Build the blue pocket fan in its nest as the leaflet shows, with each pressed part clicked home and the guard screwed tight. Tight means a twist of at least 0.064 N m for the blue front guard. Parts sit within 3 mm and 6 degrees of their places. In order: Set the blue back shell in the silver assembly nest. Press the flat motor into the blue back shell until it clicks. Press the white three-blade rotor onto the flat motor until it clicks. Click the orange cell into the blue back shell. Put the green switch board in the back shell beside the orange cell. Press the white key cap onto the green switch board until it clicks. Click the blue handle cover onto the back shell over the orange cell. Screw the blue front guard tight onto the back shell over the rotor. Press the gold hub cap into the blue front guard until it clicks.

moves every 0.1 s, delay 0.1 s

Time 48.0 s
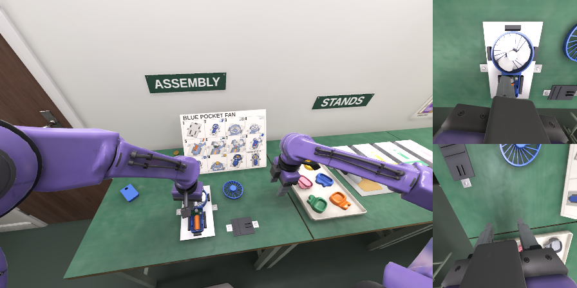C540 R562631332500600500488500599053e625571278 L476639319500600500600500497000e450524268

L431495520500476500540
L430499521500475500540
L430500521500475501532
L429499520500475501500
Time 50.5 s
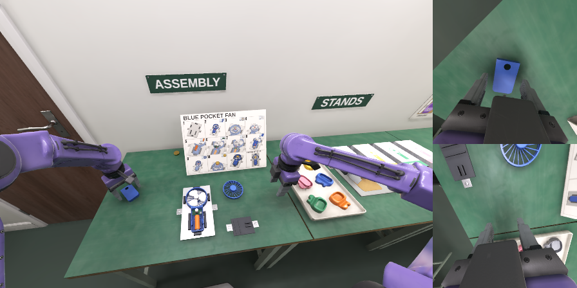C540 R562631333500600500488500599053e625571278 L405650340500600500564500577072e420538279

L500509500
L500504500
hold
hold
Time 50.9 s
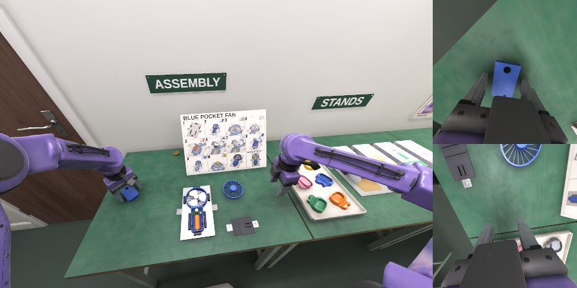C540 R562631333500600500488500599053e625571278 L405652340500600500564500577072e420540280

L500500499500500500460
L500500500500500500460
L500500500500500500460
L500500500500500500490
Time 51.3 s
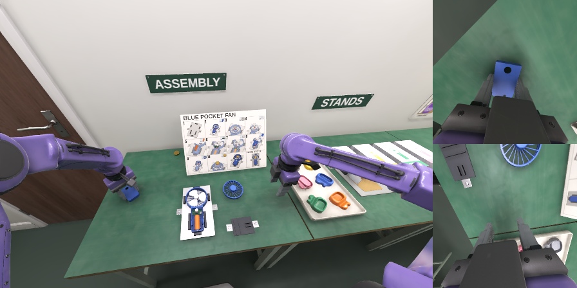C540 R562631333500600500488500599053e625571278 L405653340500600500564500577047e420540280

L500500500500500500490
L500500500500500500490
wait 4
L502486499500502500500
L506471497500504500500
L518458493500508500500
L533455487500512500500
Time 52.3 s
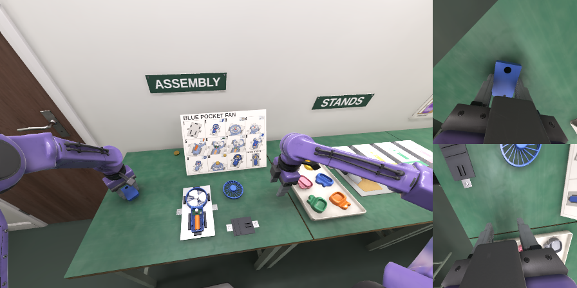C540 R562631332500600500488500599053e625571278 L406650339500600500565500576047e421538279

L549465480499515500500
L560478476499517500500
L567490473499518500500
L569496472499518500500
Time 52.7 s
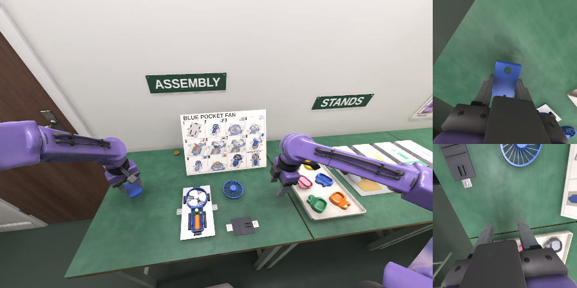C540 R562631333500600500488500599053e625571278 L418638335500600500575500566047e427528272

L570499471500518500500
L571500471500518500500
L571501471500518499500
L571501471499518499500
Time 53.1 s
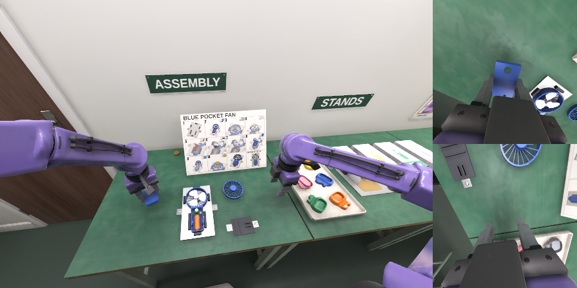C540 R562631333500600500488500599053e625571278 L439637326499600500586501550047e437523267

L571501471499518499500
L571501472499518499500
L571502471500518500500e525498493
L569505472500518500500e519501498
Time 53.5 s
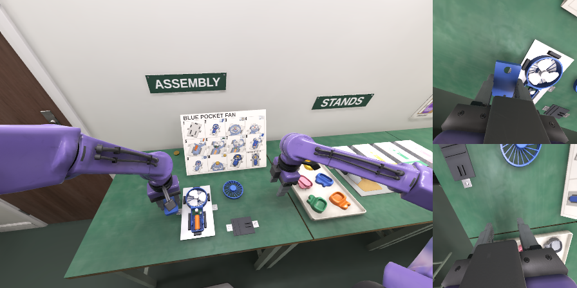C540 R562631333500600500488500599053e625571278 L461637318499600500594501533047e446520263

L558513476500515499500e514506507
L544520482500512499500e509511514
L527518489e504510515
L514512495500504499500e501507510
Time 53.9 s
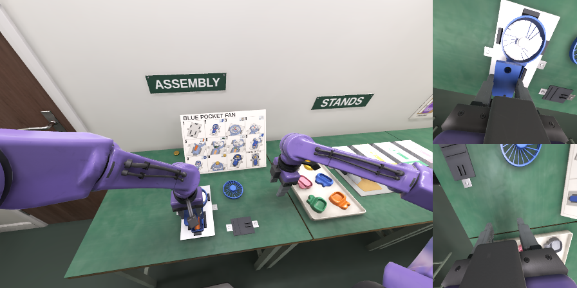C540 R562631333500600500488500599053e625571278 L480640310499600500599501516047e452522263

hold
hold
hold
hold
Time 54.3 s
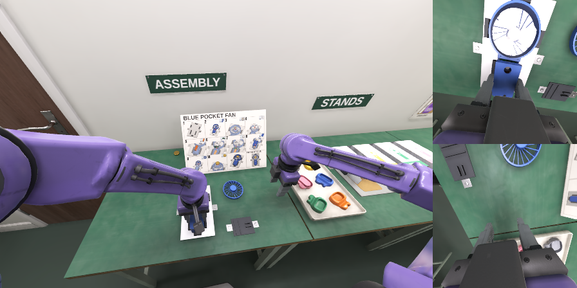C540 R562631333500600500488500599053e625571278 L484643309500600500599500513047e452523266

L500501500
L500503500
L500507500
L500510500
L500511500
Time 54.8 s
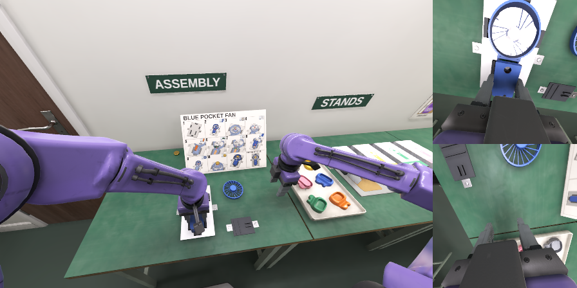C540 R562631333500600500488500599053e625571278 L484644309500600500599500513047e452524266

L500510500
L500507500
hold
hold
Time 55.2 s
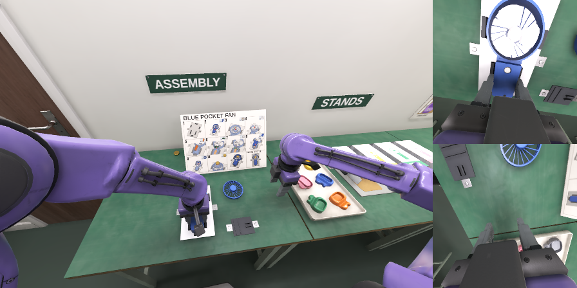C540 R562631332500600500488500599053e625571278 L484647309500600500599500513047e454525268

hold
L500502499499501500511
hold
hold
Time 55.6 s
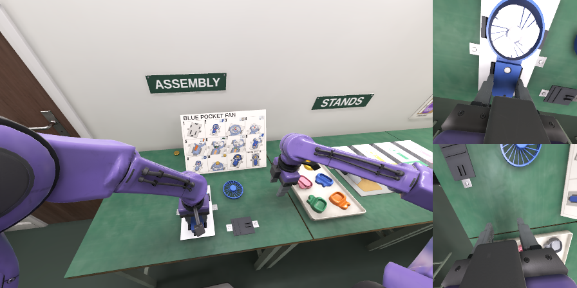C540 R562631333500600500488500599053e625571278 L484647309500600500599500513055e454525268

L499500500500500500500
L500499500
L500493500
L500487500
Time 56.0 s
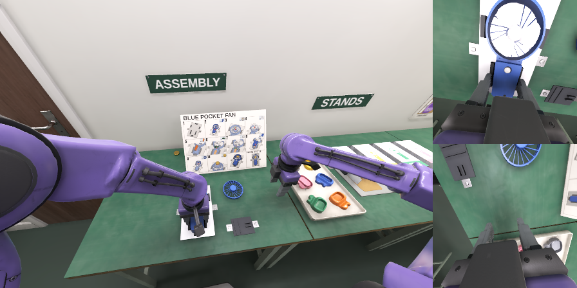C540 R562631333500600500488500599053e625571278 L484648309500600500599500512058e454525268

L500487500
L500491500
hold
hold
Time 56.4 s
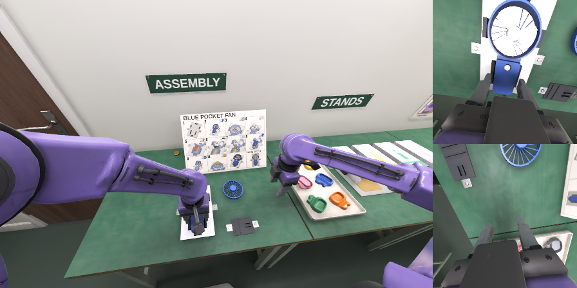C540 R562631333500600500488500599053e625571278 L484644309500600500599500512058e452524266

hold
L500500500500500500468
hold
hold
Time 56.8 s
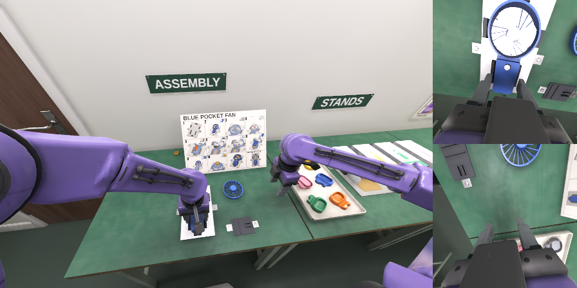C540 R562631333500600500488500599053e625571278 L484644309500600500599500512040e452524266

hold
L500501500
L500506500
L500511500
L500514500
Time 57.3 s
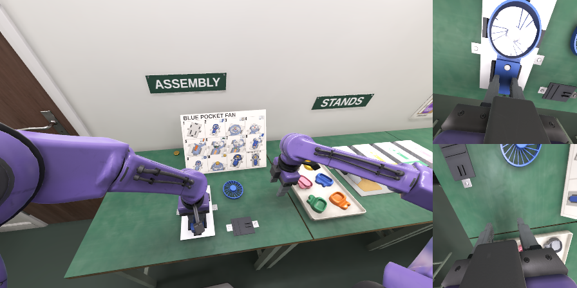C540 R562631333500600500488500599053e625571278 L484645309500600500599500512026e453524267

L500516500
L499517500
hold
hold
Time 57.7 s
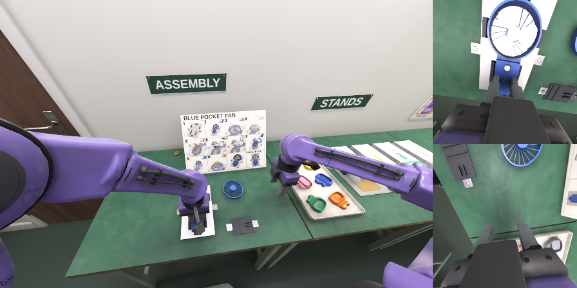C540 R562631333500600500488500599053e625571279 L484645310500600501599500512026e453525268

hold
L499508500
L499498500
L500483500
L500468500
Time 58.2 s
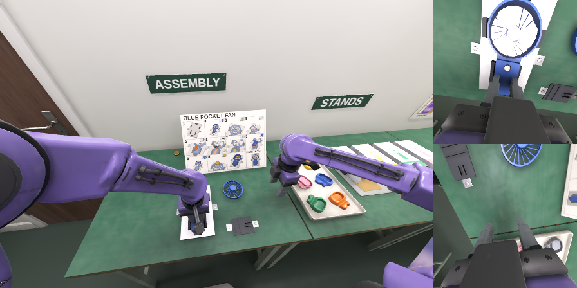C540 R562631333500600500488500599053e625571278 L484645309500600500599500512026e453524267

L500460500
L499463498
L500476499
hold
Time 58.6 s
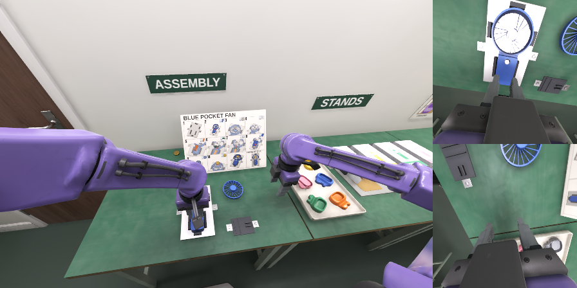C540 R562631333500600500488500599053e625571278 L484634309500600500599500512026e449520262

hold
L500499500
hold
hold
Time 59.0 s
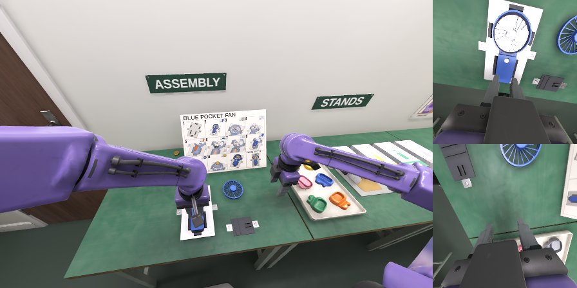C540 R562631333500600500488500599053e625571278 L484632309500600500599500512026e448519260

B500500499
B503500490
B509500474
B515499456
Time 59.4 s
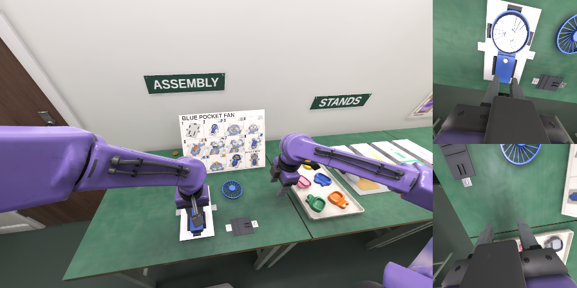C540 R562631333500600500488500599053e625571279 L484632309500600500599500512026e448519259

R502501501500500500500 L502501502 B519499445
B522499440
B522499440
B520499445
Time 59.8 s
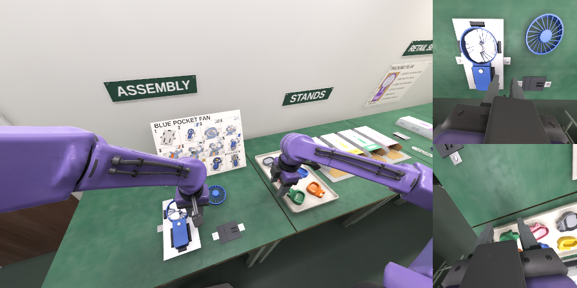C540 R562631332500600500488500599053e624571279 L484632309500600500599500512026e448519257

B515500455
B510500470
hold
R498499500 L498499498
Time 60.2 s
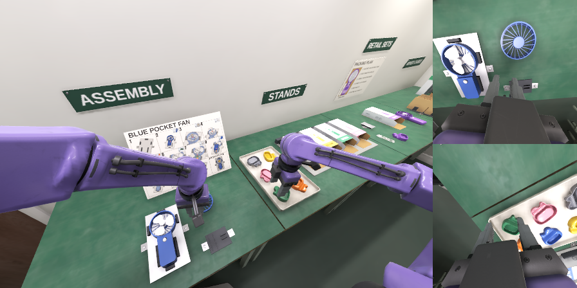C540 R562631332500600500488500599053e625571277 L484632309500600500599500512026e448519259

hold
R499500500
hold
hold
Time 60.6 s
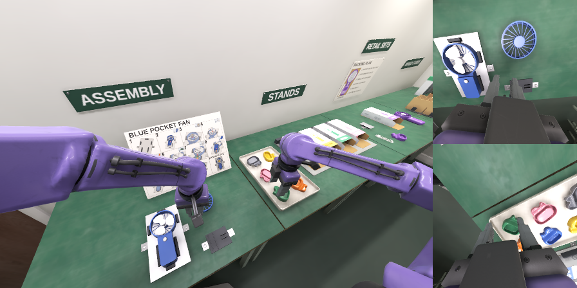C540 R562631333500600500488500599053e625571278 L484632309500600500599500512026e449519260

hold
hold
hold
hold
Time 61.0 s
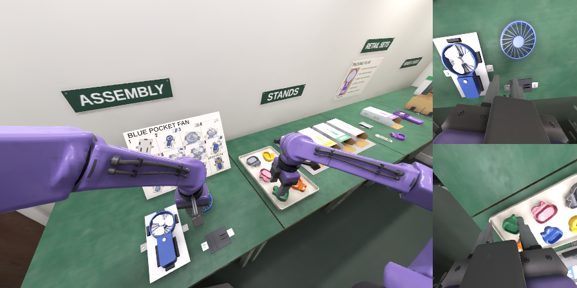C540 R562631333500600500488500599053e625571278 L484632309500600500599500512026e448519260

L502503513500491500527
L503507527500480500500e509512517
L505514544500467500500e511522531
L506521554500458500500e510530540
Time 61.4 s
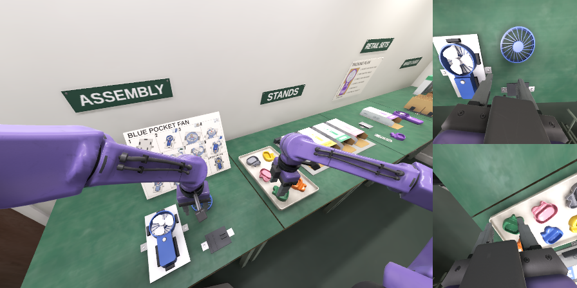C540 R562631333500600500488500599053e625571278 L484633313500600500597500523053e450520262

L505528550500460500500e508533541
L504531538501467500500e507530534
L502524522501479500500
L501514511
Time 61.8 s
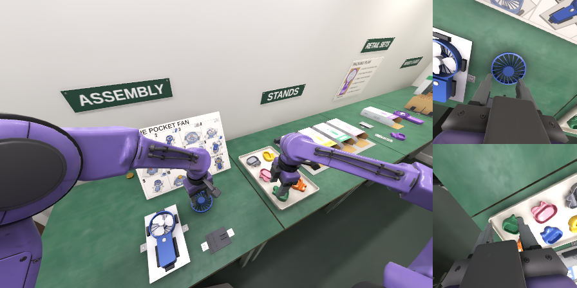C540 R562631332500600500488500599053e625571278 L486641327500600499581501559053e452529273

hold
hold
hold
hold
L500506500e497504504
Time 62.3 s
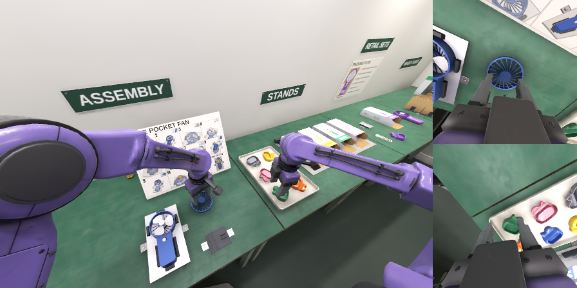C540 R562631333500600500488500599053e625571278 L486644329500600500577500564053e453532276

L500513501e495508509
L500518501e496511511
L500519501e499511510
L500514501
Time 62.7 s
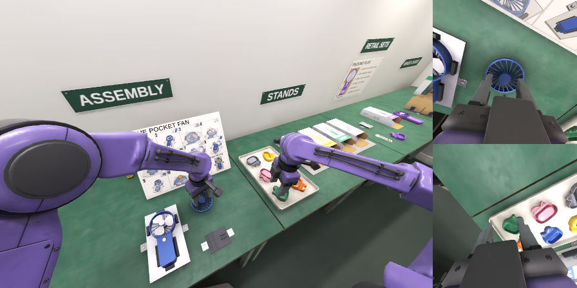C540 R562631333500600500488500599053e625571278 L486647329500600500577500564053e452534278

L500508500
L500504500
hold
hold
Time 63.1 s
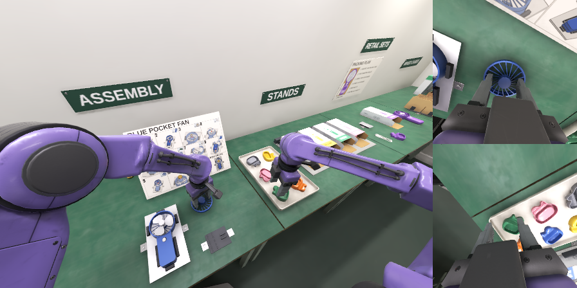C540 R562631333500600500488500599053e625571278 L486650329500600500577500564053e453536280

L500500500500500500468
hold
hold
hold
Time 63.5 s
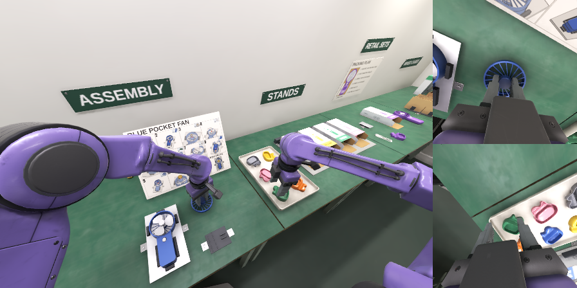C540 R562631333500600500488500599053e625571278 L486650329500600500577500564027e453536280

hold
L500500500500500500492
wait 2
L498487499500496500500
L495474497500490500500
L487462491500477500500
L476459483500463500500
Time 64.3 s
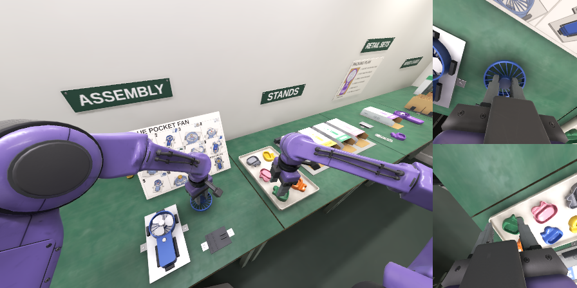C540 R562631333500600500488500599053e625571278 L486646329500600500573500568027e452534278

L465467475500453500500
L456478469500448500500
L451489465499446500500e494474464
L448496464499445500500e494478467
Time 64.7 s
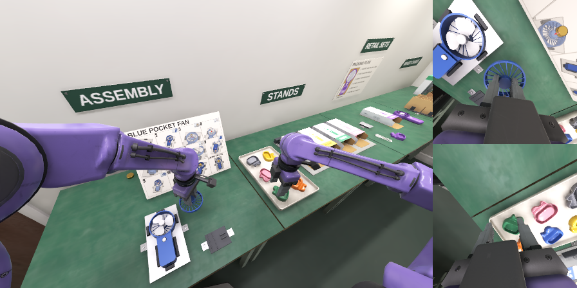C540 R562631333500600500488500599053e625571278 L475636322500600501534499594027e451524268

L447500463499445500500
L448504464500446500500
L455510468500453500500
L464515475500463501500
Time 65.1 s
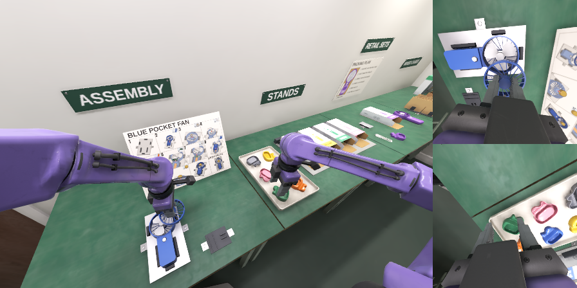C540 R562631333500600500488500599053e625571278 L459636311501600500476500597027e449518258

L477513484500477501500
hold
hold
L499501499
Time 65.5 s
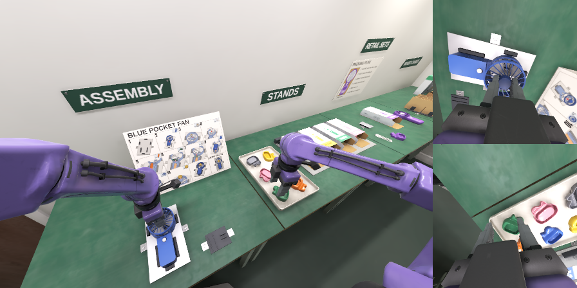C540 R562631333500600500488500599053e625571278 L452640306500600500452500588027e450517256

hold
hold
L499502500
L499503500
L499505500
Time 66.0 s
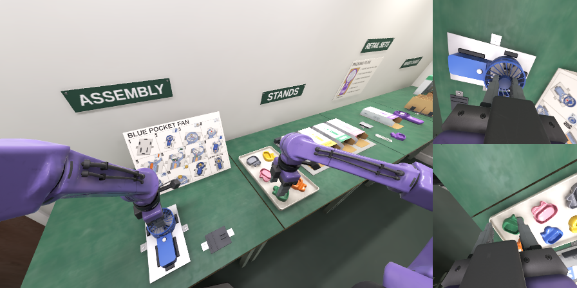C540 R562631333500600500488500599053e625571278 L452640306500600500452500588027e450517256

L500507500
L500508500
L500507500
L500505500
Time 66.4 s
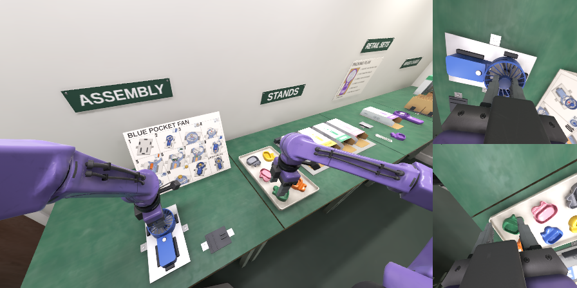C540 R562631333500600500488500599053e625571278 L452642306500600500452500588027e450518257

hold
hold
hold
L500502500500522500500
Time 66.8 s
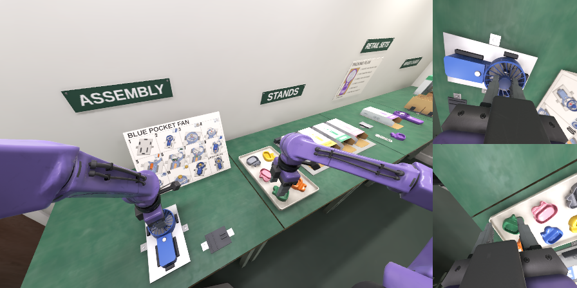C540 R562631333500600500488500599053e625571278 L452643306500600500452500588027e450518259

L500502500500545500500
L500502500500564500500
L500502500500573499500e462501507
L500502500500576499500
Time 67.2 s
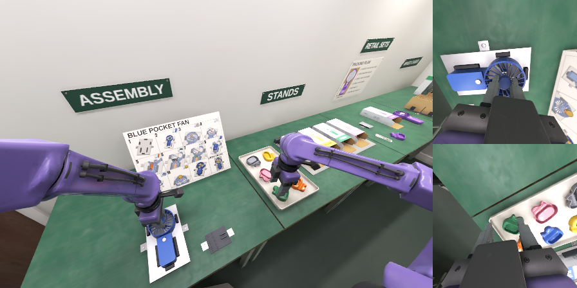C540 R562631333500600500488500599053e625571278 L452643306500600500493500600027e446518259

L500502500500577499500e457505508
L500502500500577500500
L500502500500577500500e456510507
L500502500500577500500
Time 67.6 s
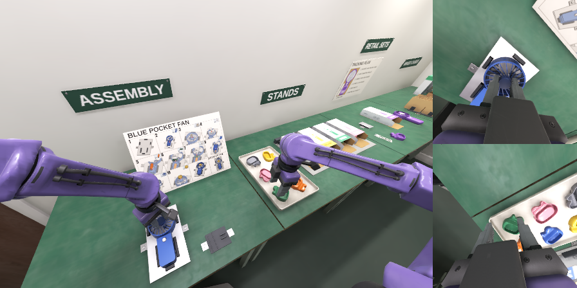C540 R562631333500600500488500599053e625571278 L452643306500600500568500574027e434519261

L500502500500577500500
L500502500500577500500
L500502500500577500500e455521507
L500502500500577500500
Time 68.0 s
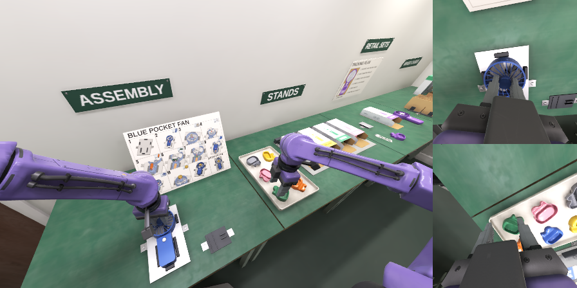C540 R562631333500600500488500599053e625571278 L452643306500600500600500502027e421523263

L500502500500577500500
L500502500500577500500e459529505
L500502500500577500500
L500502500500577500500
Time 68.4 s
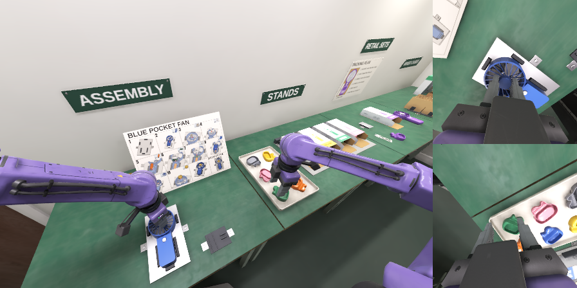C540 R562631333500600500488500599053e625571278 L452643306500600500570500428027e408530264

L500502500500577500500e467531504
L500502499500577500500
L500503499500577500500
L500503499500577500500e475530502
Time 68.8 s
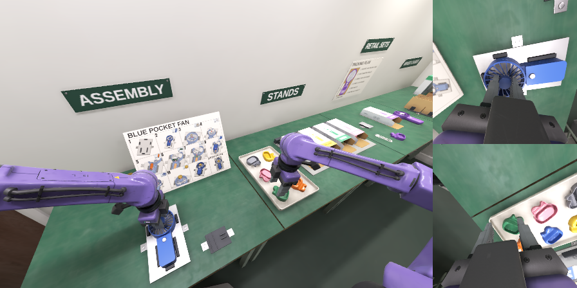C540 R562631333500600500488500599053e625571278 L452643306500600500496500400027e398539265

L500503499500577500500
L500503499500577499500
L500503499500577499500e482528501
L500503499500577500500
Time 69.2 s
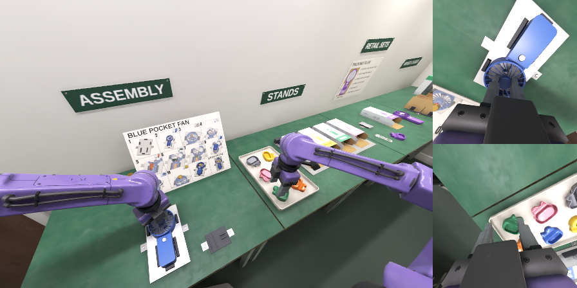C540 R562631333500600500488500599053e625571278 L452643306500600500425500434027e391547265

L500503499500577500500e485527501
L500503499500577500500
L500503499500576500500
L500503499500569500500
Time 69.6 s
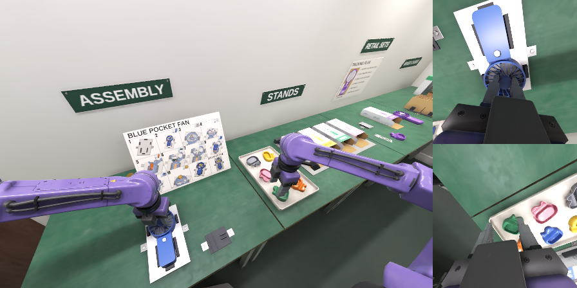C540 R562631333500600500488500599053e625571278 L452644306500600500400500509027e386554265

L500503499500562500500e492519500
L500503499500555500500
L500503500500553500500
L500502500500551500500
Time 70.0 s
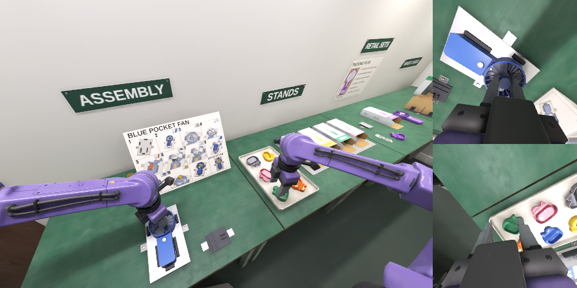C540 R562631333500600500488500599053e625571278 L452644306500600500427500568027e384560265

L500502500500549500500
L500502500500536500500e496512500
L500502500500522500500
hold
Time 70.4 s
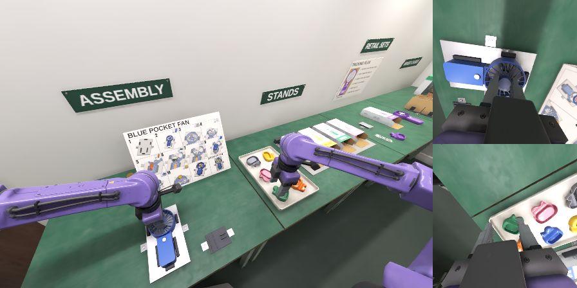C540 R562631333500600500488500599053e625571278 L452644306500600500465500594027e383563265

L499502499
hold
hold
L499502499500502500513
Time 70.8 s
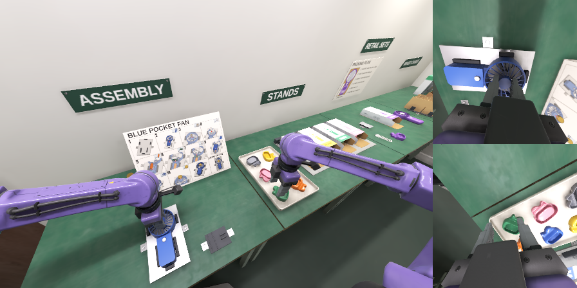C540 R562631333500600500488500599053e625571278 L452644306501600500469500595027e382564265

hold
L500502499
hold
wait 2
L497491500499498500500
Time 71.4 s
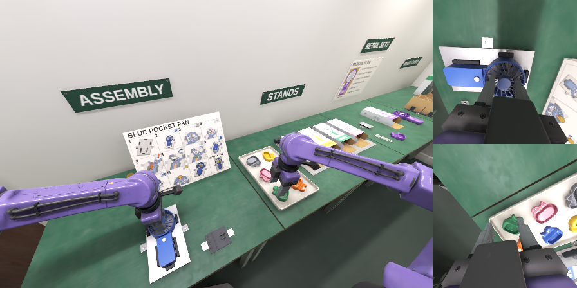C540 R562631333500600500488500599053e625571278 L452644306500600500471500596040e382564265

L493481500499493500500
L488478502500478500500
L485481502500463500518
L482489502500451500500
